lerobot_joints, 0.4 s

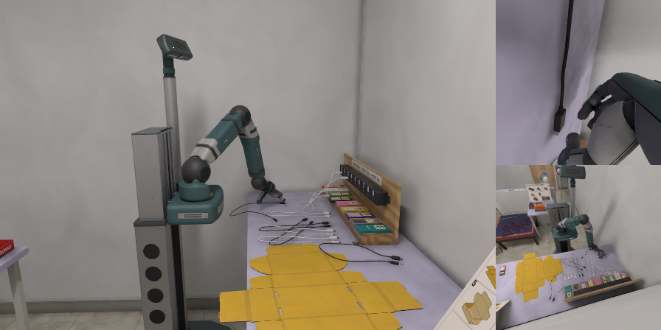R joints -52 48 116 -47 -66, 449 461 24, 80 13 -59, -16 99 0, 12, tips 17 28 106, 18 66 107, 6 43 74. Torso joints 590. Base. Camera 285 -1303 580, -2 98 -20, 100 1 -3
{"j1.pos": -52.2, "j2.pos": 48.3, "j3.pos": 116.2, "j4.pos": -46.7, "j5.pos": -66.5, "grip.pos": 12, "thumb_x.pos": 17.3, "thumb_y.pos": 27.6, "thumb_z.pos": 106.2, "index_x.pos": 17.6, "index_y.pos": 66.1, "index_z.pos": 107.3, "middle_x.pos": 6.4, "middle_y.pos": 43.2, "middle_z.pos": 74.0, "t1.pos": 589.6, "forward.pos": 0.0, "left.pos": 0.0, "turn_left.pos": 0.0}

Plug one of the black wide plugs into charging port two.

{"j1.pos": -52.5, "j2.pos": 51.8, "j3.pos": 115.0, "j4.pos": -48.9, "j5.pos": -66.5, "grip.pos": 15, "thumb_x.pos": 17.1, "thumb_y.pos": 26.0, "thumb_z.pos": 106.8, "index_x.pos": 17.5, "index_y.pos": 67.1, "index_z.pos": 107.7, "middle_x.pos": 6.3, "middle_y.pos": 43.3, "middle_z.pos": 74.8, "t1.pos": 589.6, "forward.pos": 0.0, "left.pos": 0.0, "turn_left.pos": 0.0}
